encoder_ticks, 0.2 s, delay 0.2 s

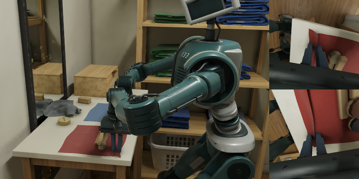R joints 67 13 -83 105 69 -97 -1, 354 19 13, 0 0 -100, 100 2 0, 11. L joints 79 54 -95 124 -103 81 -19, 357 194 13, 0 -1 -100, 100 0 0, 11. Torso joints 333. Base. Camera 191 1116 542, 11 -95 -30, -99 -12 2
2814,2194,1100,3243,2832,943,2033,11,2945,2665,964,3457,873,2975,1831,11,333,0,0,2048

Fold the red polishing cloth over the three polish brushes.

2813,2193,1095,3242,2825,945,2034,8,2941,2667,962,3456,868,2971,1829,8,333,0,0,2048
